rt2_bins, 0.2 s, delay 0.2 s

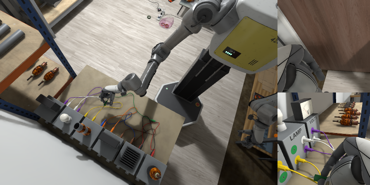R 563 -509 891, 62 3 -78, 5 -100 0, 0, tips 18 39 122, 19 61 123, 7 48 68, -11 47 60. L 328 330 848, 12 -17 -98, -82 -58 0, 13, tips 16 -30 122, 18 -71 124, 7 -47 80, -11 -43 71. Base. Camera 739 -255 1720, -38 -13 -92, -48 87 8

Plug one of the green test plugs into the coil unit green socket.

0 142 127 116 129 128 125 255 128 128 128 128 128 128 128 128 128 128 128 128 128 128 128 128 128 128 222 128 128 128 128 128 128 128 128 128 128 128 128 128 128 128
